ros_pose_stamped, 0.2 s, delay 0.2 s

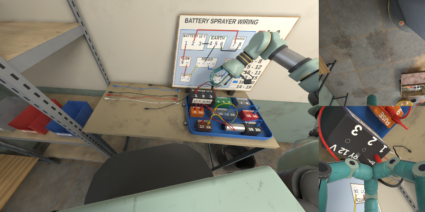R 494 -373 163, 3 53 -85, -1 85 53, 1, tips 0 -7 130, 8 4 132, -8 3 132. L 221 382 326, 0 0 -100, 0 -100 0, 142, tips 0 82 147, 71 -41 147, -71 -41 147. Base. Head -10 50. Camera 101 -14 530, 63 -11 -77, -17 -99 0
right_pose: {position: {x: 0.4937, y: -0.3729, z: 0.1625}, orientation: {x: -0.002, y: 0.961, z: 0.276, w: 0.018}}
right_gripper: {position: 0.0006}
right_thumb: {thumb_x: 0.0000, thumb_y: -0.0073, thumb_z: 0.1302}
right_index: {index_x: 0.0079, index_y: 0.0038, index_z: 0.1316}
right_middle: {middle_x: -0.0081, middle_y: 0.0034, middle_z: 0.1319}
left_pose: {position: {x: 0.2209, y: 0.3822, z: 0.3258}, orientation: {x: -1.000, y: 0.000, z: 0.001, w: 0.000}}
left_gripper: {position: 0.1421}
left_thumb: {thumb_x: 0.0000, thumb_y: 0.0820, thumb_z: 0.1466}
left_index: {index_x: 0.0711, index_y: -0.0410, index_z: 0.1465}
left_middle: {middle_x: -0.0711, middle_y: -0.0410, middle_z: 0.1465}
base: {forward: 0.0000, left: 0.0000, turn_left: 0.000}
head: {pan: -0.173, tilt: 0.874}

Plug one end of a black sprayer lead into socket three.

right_pose: {position: {x: 0.4972, y: -0.3773, z: 0.1367}, orientation: {x: 0.000, y: 0.959, z: 0.281, w: 0.021}}
right_gripper: {position: 0.0000}
right_thumb: {thumb_x: 0.0000, thumb_y: -0.0062, thumb_z: 0.1299}
right_index: {index_x: 0.0029, index_y: 0.0016, index_z: 0.1277}
right_middle: {middle_x: -0.0022, middle_y: 0.0014, middle_z: 0.1279}
left_pose: {position: {x: 0.2197, y: 0.3823, z: 0.3260}, orientation: {x: -1.000, y: 0.000, z: 0.001, w: 0.000}}
base: {forward: 0.0001, left: -0.0002, turn_left: 0.000}
